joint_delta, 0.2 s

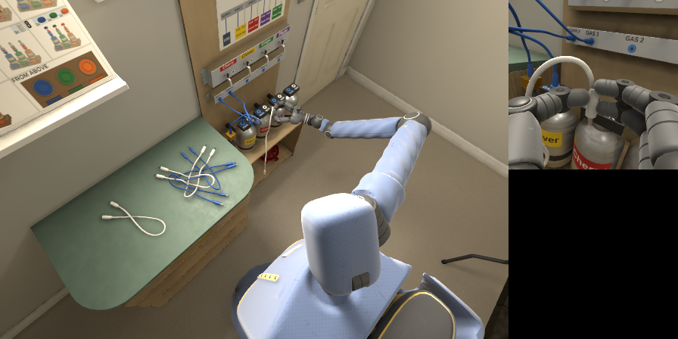R joints 36 83 -81 89 42 25 168, 762 -654 838, 88 48 -2, 48 -88 9, 5, tips 0 -16 158, 15 10 160, -15 14 160. Torso joints 641. Base. Camera 153 157 1950, 32 -36 -88, -69 -72 5

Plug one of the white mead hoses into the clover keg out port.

R512472512497471494506495t500516490i500485491m500485492 B500500500
